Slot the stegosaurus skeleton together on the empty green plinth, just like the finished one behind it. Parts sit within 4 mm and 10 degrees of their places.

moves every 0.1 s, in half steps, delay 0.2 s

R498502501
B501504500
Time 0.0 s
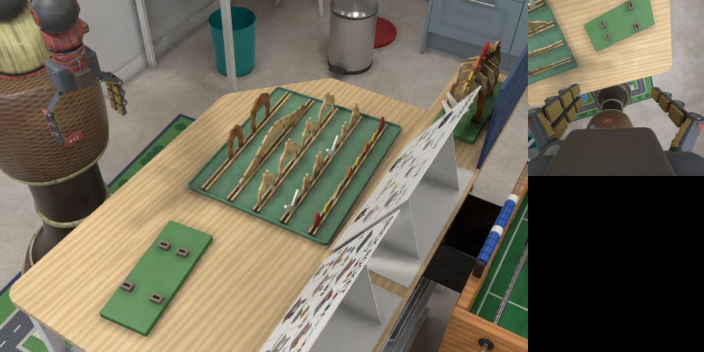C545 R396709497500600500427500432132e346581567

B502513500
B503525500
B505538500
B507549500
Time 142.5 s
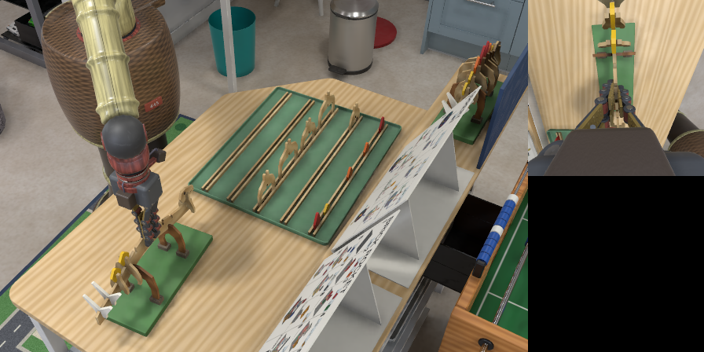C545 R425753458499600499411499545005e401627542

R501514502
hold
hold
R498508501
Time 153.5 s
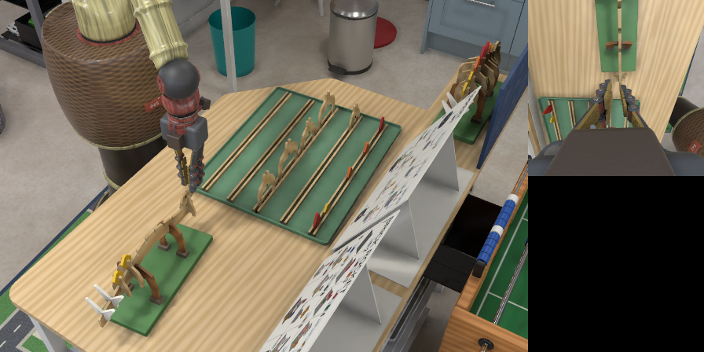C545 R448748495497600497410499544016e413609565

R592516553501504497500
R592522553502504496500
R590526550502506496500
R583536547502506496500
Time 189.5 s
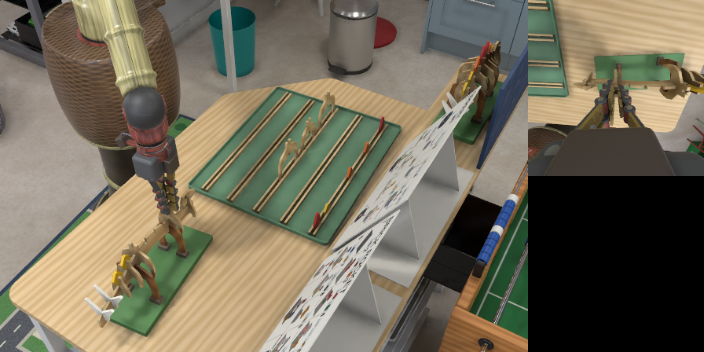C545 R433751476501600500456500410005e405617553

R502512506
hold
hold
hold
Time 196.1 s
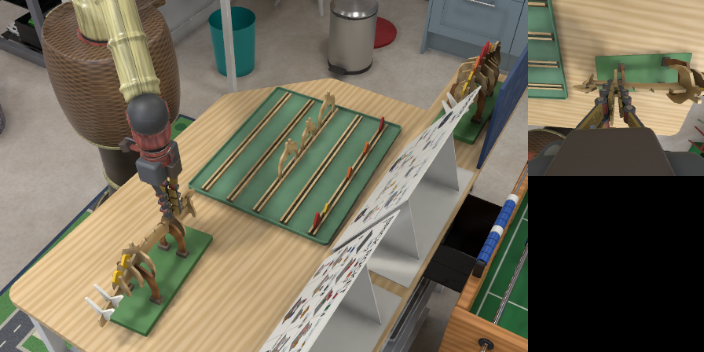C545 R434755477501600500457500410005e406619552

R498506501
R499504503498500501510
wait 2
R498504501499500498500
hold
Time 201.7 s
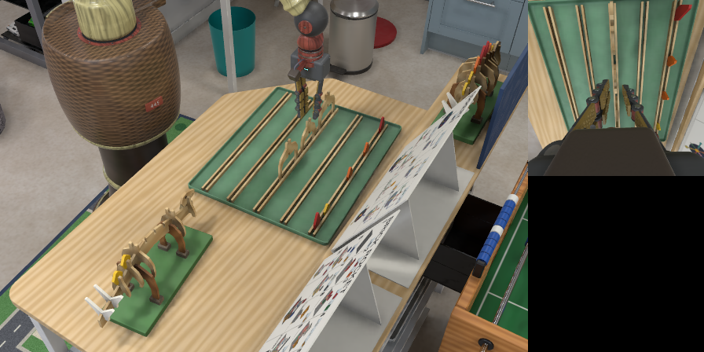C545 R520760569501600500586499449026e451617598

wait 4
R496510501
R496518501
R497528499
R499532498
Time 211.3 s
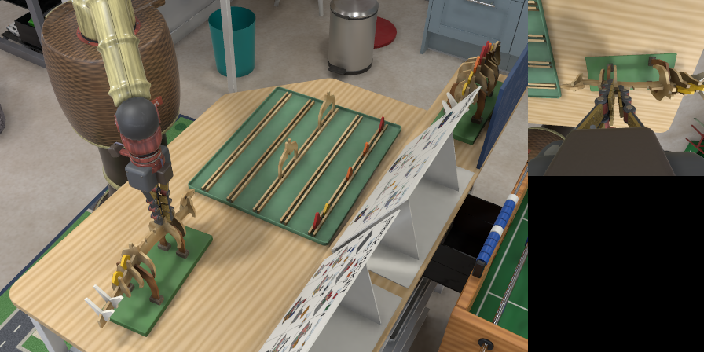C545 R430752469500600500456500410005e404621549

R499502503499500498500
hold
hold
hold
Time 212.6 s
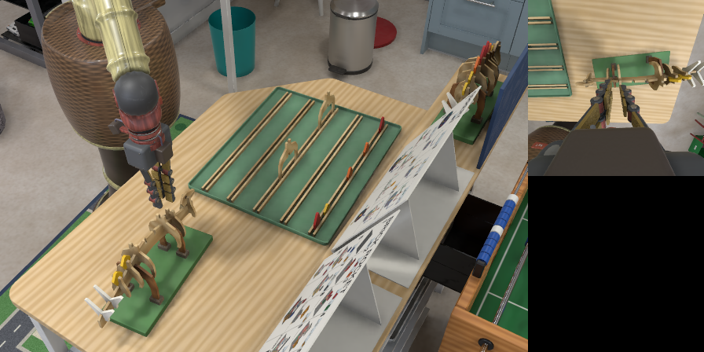C545 R433737472501600499448500414016e403612556

R552488554500536500500
R554492555500536500500
R558498560502536499500
R559502562502536499500
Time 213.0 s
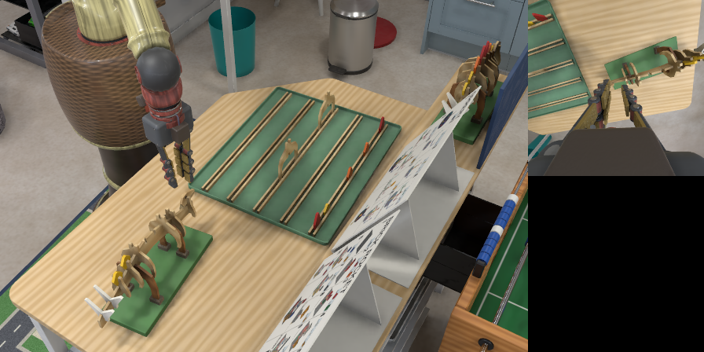C545 R443732482500600499428499431026e407607563

R560506563502536499500
R562508562500536500500
R561514565500536500500
R562516566502536499500
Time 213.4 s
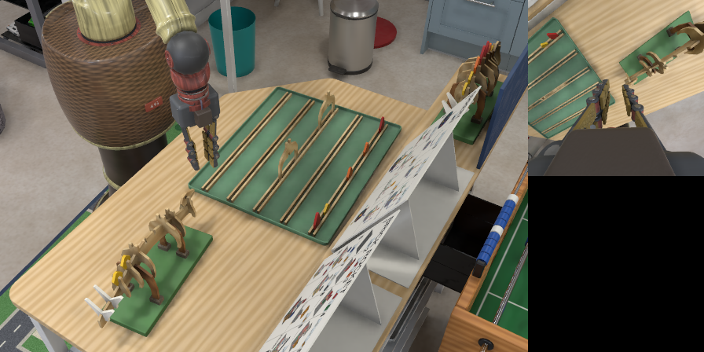C545 R456732495500600499412500453026e413604570

R562518566502536499500
R563520564502536499500
R563522564502536499500
R560526563500536500500
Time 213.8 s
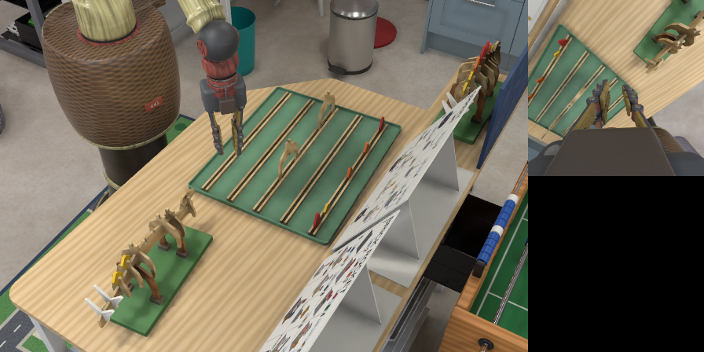C545 R470735509500600500402500478026e419604576

R560528563499536498500
R559528562501536497500
R555530559501536497500
R554532558502536499500
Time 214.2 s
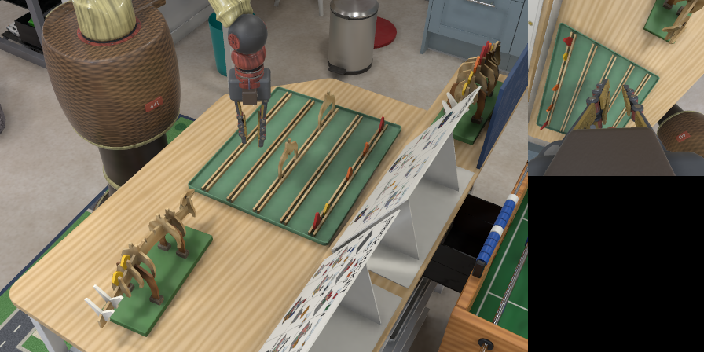C545 R484740522500600499400500505026e427605581

R552534554502536499500
R548534549499536498500
R540534541499534498500
R531534535501530497500
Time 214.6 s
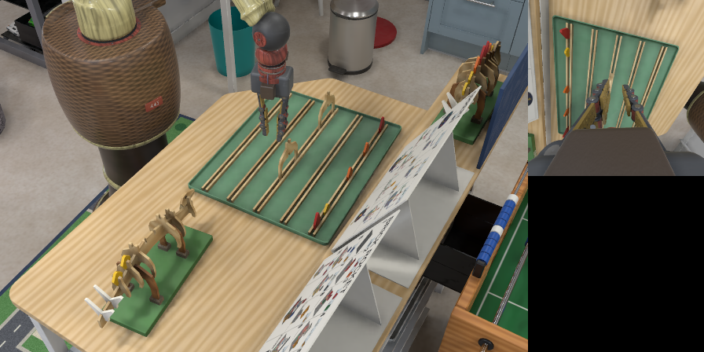C545 R496747535500600500405500531026e435609584

R521532524502520499500
R514530517
R505520507
hold
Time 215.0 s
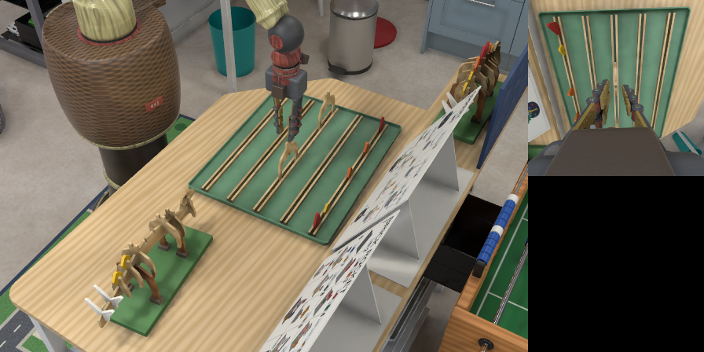C545 R504754542500600500414500551026e441614586

hold
R497500502
hold
hold
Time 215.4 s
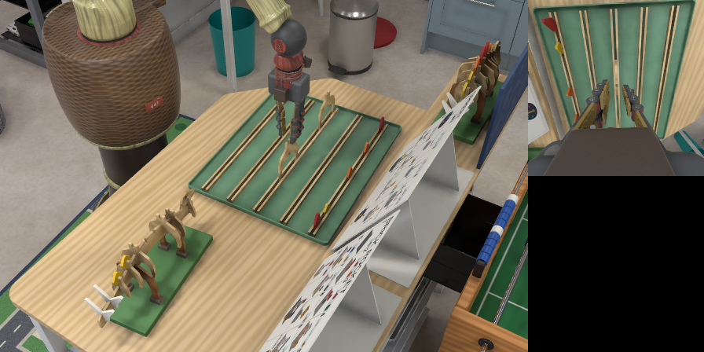C545 R505757543500600500414500551026e443615586

R494500499
hold
hold
R497500499
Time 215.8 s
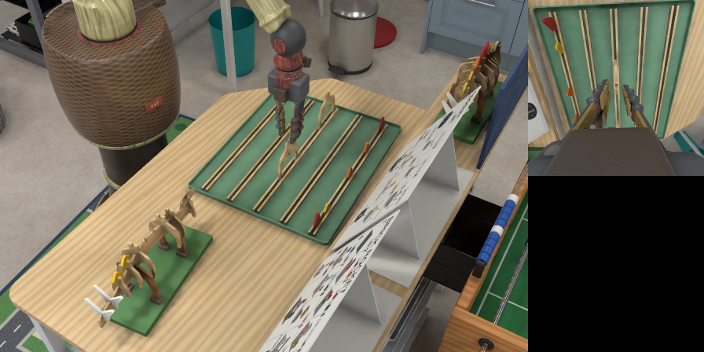C545 R504757543500600500414500551026e442615586

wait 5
R497510502
R497520502
R497530502
R498532501
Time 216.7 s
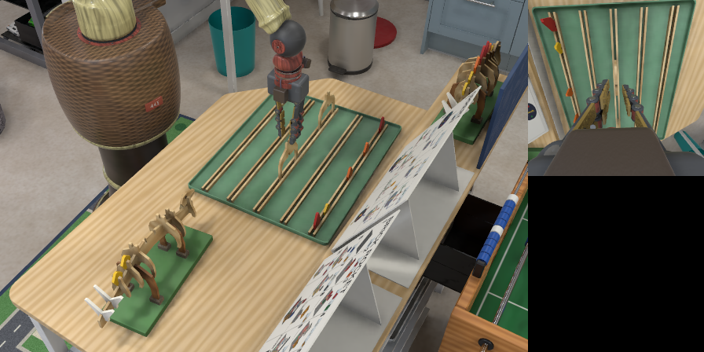C545 R504758543500600500414500551026e443615586

R497530499
R497520499
R496510501
hold
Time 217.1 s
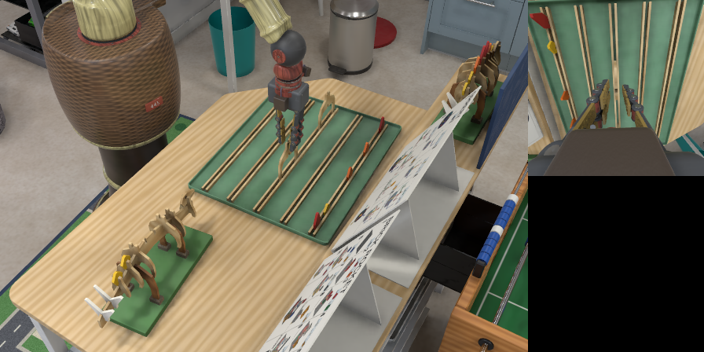C545 R504764543500600500414500551026e445619584

R498500501
R498502501500500500474
hold
R497500499
hold
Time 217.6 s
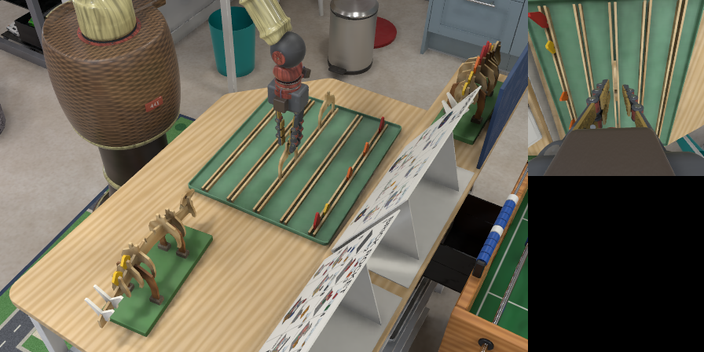C545 R504765544500600500414500551026e445620584

hold
hold
hold
hold
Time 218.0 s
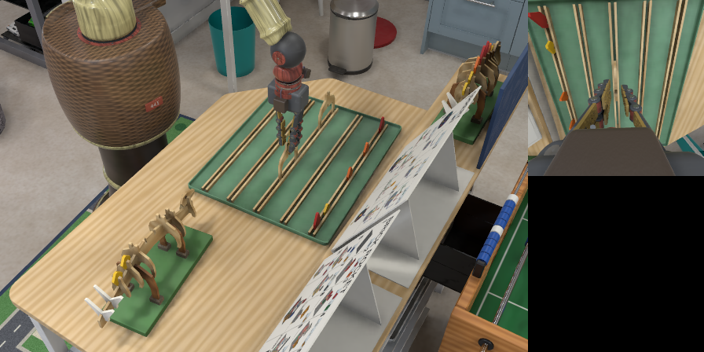C545 R504765543500600500414500551018e445620584

hold
hold
hold
hold
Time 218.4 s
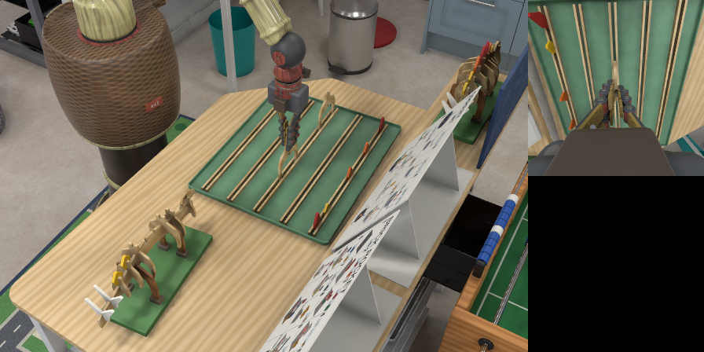C545 R504765543500600500414500551006e445620584

R497482499
R496462498499498498500
R488444489500492500500
R476440480500482500500
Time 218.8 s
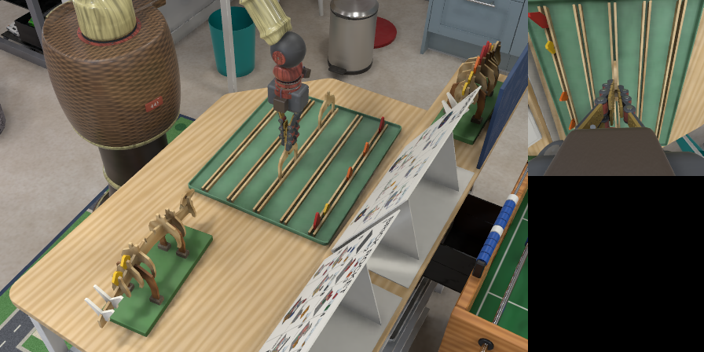C545 R504764543500600500414500551005e445619584

R465440466500474500500
R453446457501466502500
R448450448501464502500
R444450443500462500500
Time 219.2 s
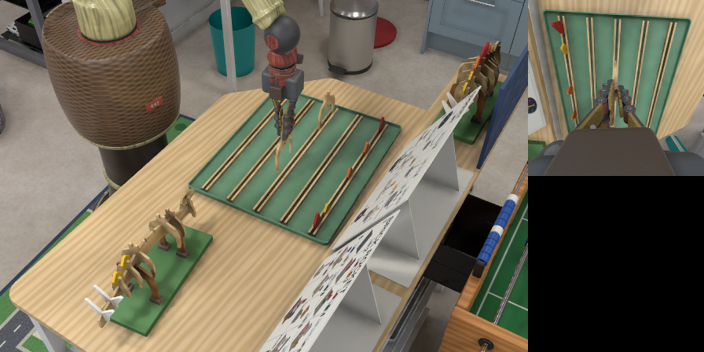C545 R500751539501600500409501540005e438611585

R440448437500462500500
R434450436498464501500
R433454434498464501500
R432456432500462500500
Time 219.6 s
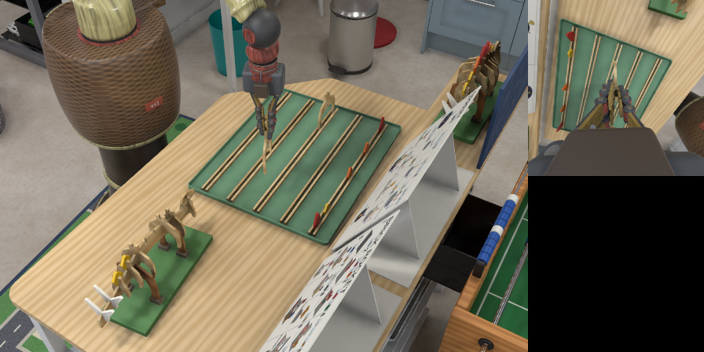C545 R489740527501600500401501514005e429605583

R431456431501462502500
R430458429498462501500
R429462428498462501500
R429464428498464501500
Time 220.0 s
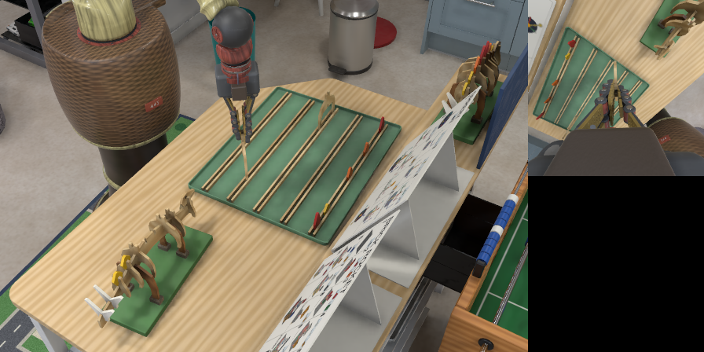C545 R475730512501600501401501486005e419601579

R428470430498464501500
R428476430500462500500
R430480429500462500500
R431486431498464501500
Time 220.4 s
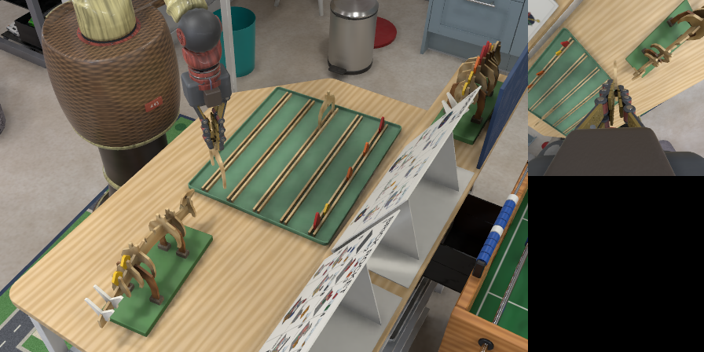C545 R459722496501600500409501460005e412600574

R433492434498464501500
R434498436498462501500
R438508438498462501500
R442520443498462501500
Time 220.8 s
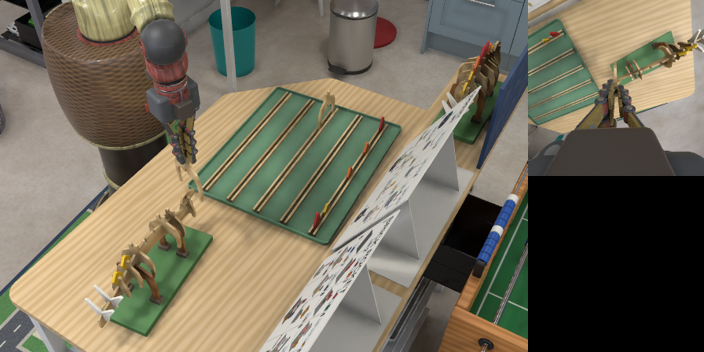C545 R445718481501600500423501436005e406603566

R447534447498464501500
R451548453499466498500
R462566465499474498500
R474576476497482499500
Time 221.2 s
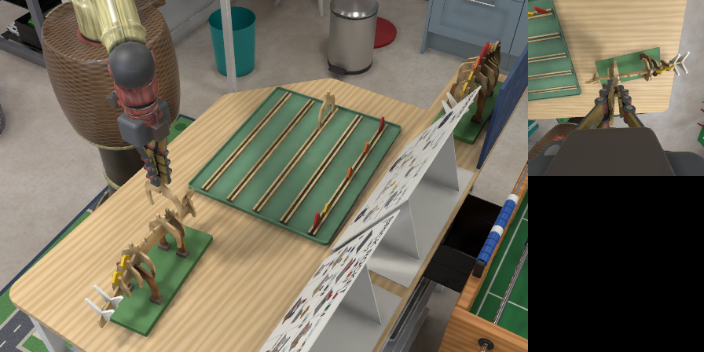C545 R432722468500600501444501417005e402609557

R488568489
R496548498
R499522503
R499508506
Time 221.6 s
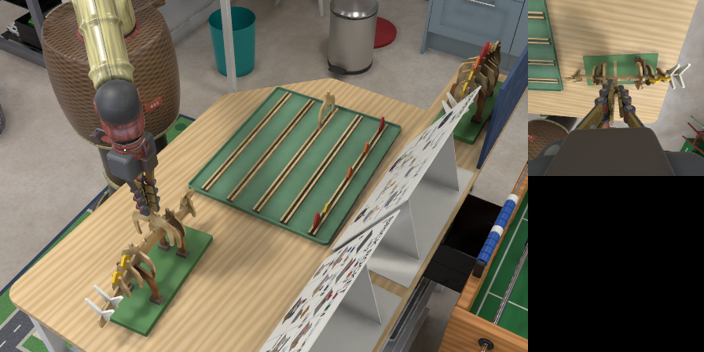C545 R426737461501600501456501410005e400617550

hold
hold
hold
hold
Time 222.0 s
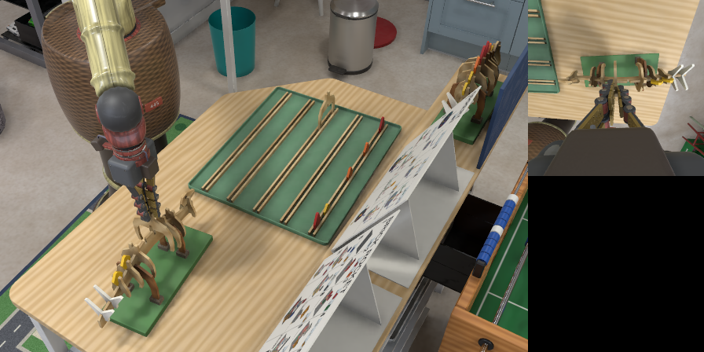C545 R426740462501600500456500410005e400618549

R502500503
R503500505
hold
hold
hold
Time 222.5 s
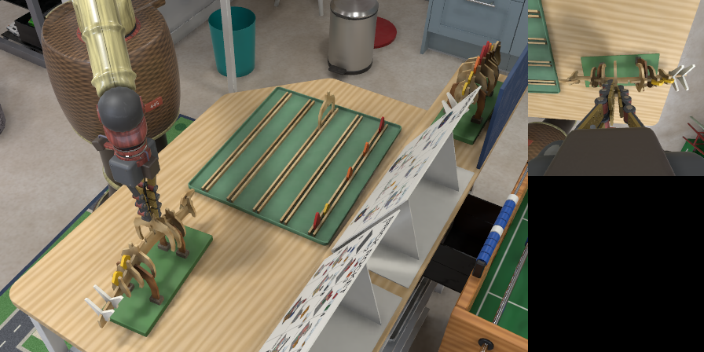C545 R426740462501600500456500410005e400618549

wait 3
R499502503
R499506503
R498510504
R498512504
R499510503
R499510503
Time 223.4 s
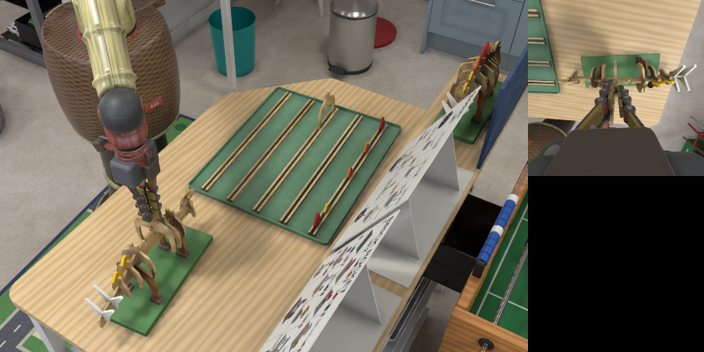C545 R426741462501600500456500410005e400619549

R501510502
R499510503
R499510503
R499514503
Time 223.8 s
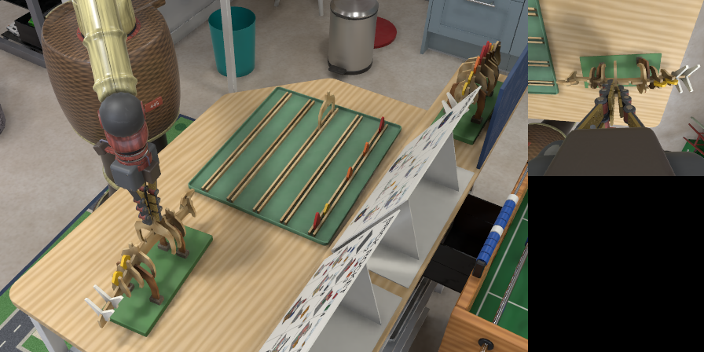C545 R426743462501600500456500410005e401620548

R499516503
R499514503
R499514503
R499514503
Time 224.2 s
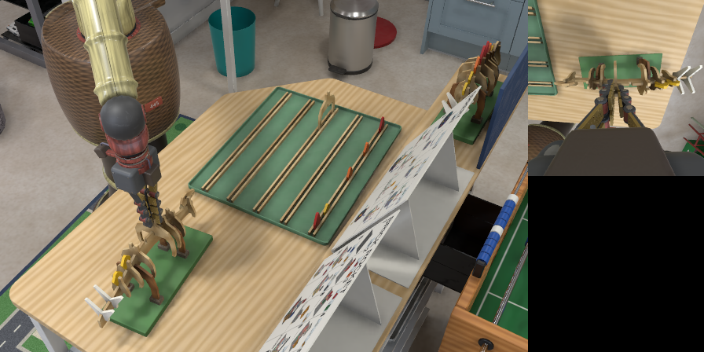C545 R426745462501600500456500410005e401621547

R499518503
R499516503
R499514503
hold
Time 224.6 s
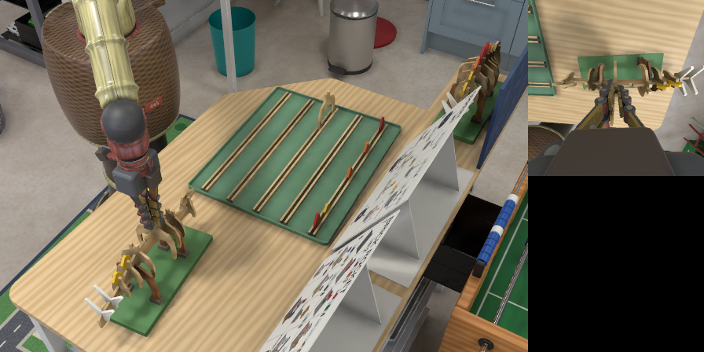C545 R426747462501600500456500410005e401622547

hold
R499504503
R499502503500500500510
hold
hold
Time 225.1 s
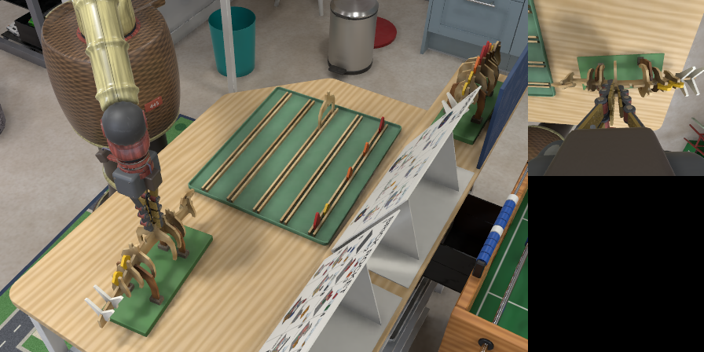C545 R426748462501600500456500410005e401623546

hold
hold
hold
hold
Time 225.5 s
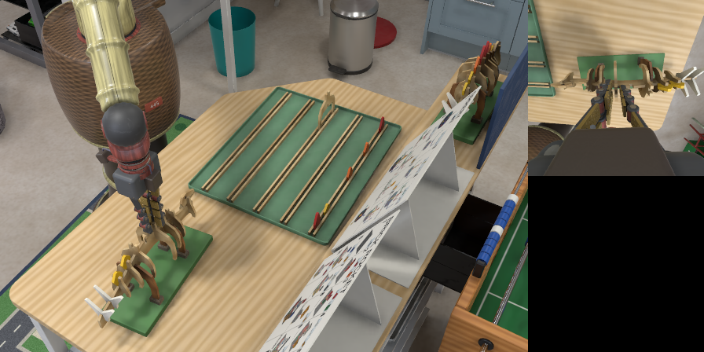C545 R426748462501600500456501410016e401623546

hold
R499482503
R501460504
R507432510500498500500
R516418523500492500500
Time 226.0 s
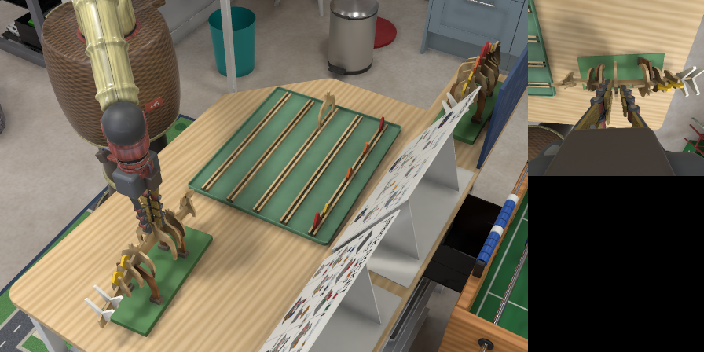C545 R426747462501600500456501410016e401622547

R533418541500482500500
R547432562500472500510
R558452574501468502500
R564466580501470502500
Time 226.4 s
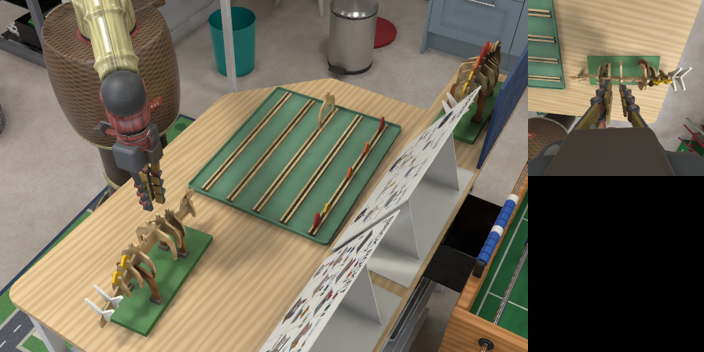C545 R430731466501600500462500407016e401612554

R569480584502472499500
R569488584502472499500
R567494585502472499500
R569500586502474499500
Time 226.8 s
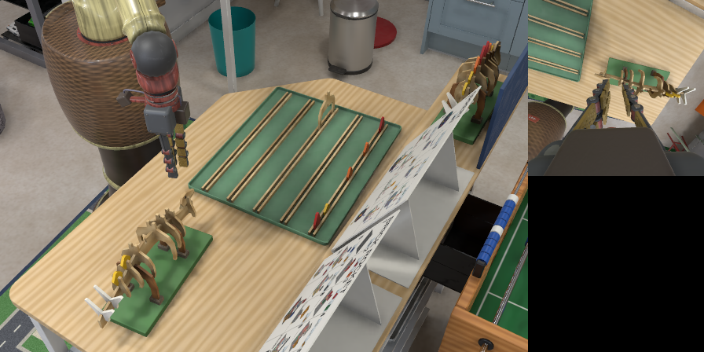C545 R443723483500600499484500401026e406603567

R569504586500474500500
R567508585500474500500
R566510586502476499500
R566512583502476499500
